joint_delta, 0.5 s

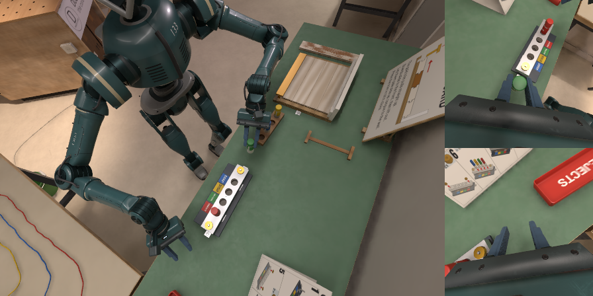R joints 28 61 -31 100 -140 64 42, 549 -430 933, 61 -16 -77, -25 -97 1, 43. L joints 62 33 -68 107 -115 64 7, 485 1 990, 30 -55 -78, -87 -49 1, 25. Torso joints 436. Base. Camera 695 -250 1663, -37 23 -90, 73 68 -13

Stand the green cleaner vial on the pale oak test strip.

R500501500500501499500500 L543271464306422506563491 B500500500
